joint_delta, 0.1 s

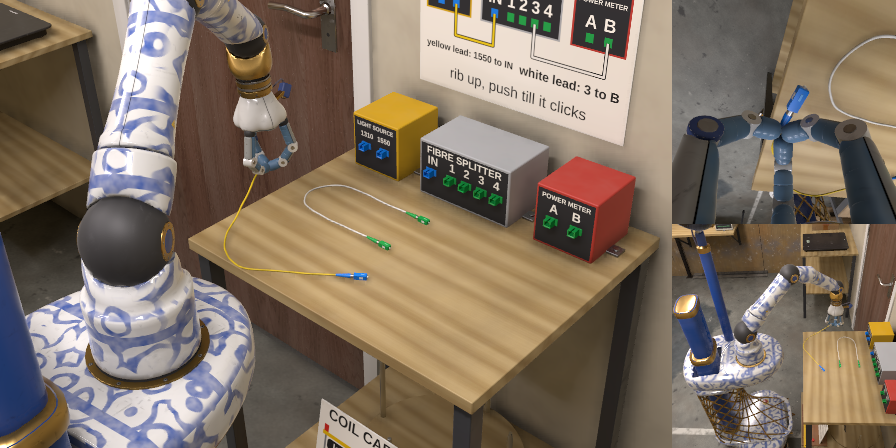R joints -28 45 -5 83 -2 54 137, 555 205 53, 1 -9 -100, -37 -93 8, 2, tips 0 -12 133, 4 4 133, -8 4 132. Torso joints 501. Base. Camera -520 -758 868, 67 51 -55, 58 -81 -4

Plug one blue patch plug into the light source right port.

R572526508450494512391498t500504498i495496496m504498498 B500500500
